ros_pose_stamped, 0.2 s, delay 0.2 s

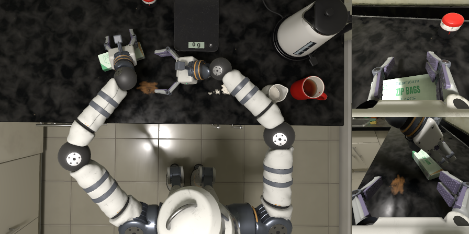R 555 164 82, 3 88 -47, 100 -4 0, 120. L 681 299 60, 74 21 -64, 21 -97 -8, 75. Camera 385 110 959, 2 -2 -100, 1 -100 2
right_pose: {position: {x: 0.5548, y: 0.1643, z: 0.0821}, orientation: {x: -0.618, y: -0.593, z: -0.371, w: 0.359}}
right_gripper: {position: 0.1199}
left_pose: {position: {x: 0.6809, y: 0.2994, z: 0.0596}, orientation: {x: -0.902, y: -0.080, z: -0.416, w: 0.081}}
left_gripper: {position: 0.0750}

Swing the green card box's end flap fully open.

right_pose: {position: {x: 0.5578, y: 0.1658, z: 0.0809}, orientation: {x: -0.618, y: -0.593, z: -0.371, w: 0.359}}
left_pose: {position: {x: 0.6646, y: 0.2939, z: 0.0498}, orientation: {x: -0.905, y: -0.042, z: -0.419, w: 0.064}}
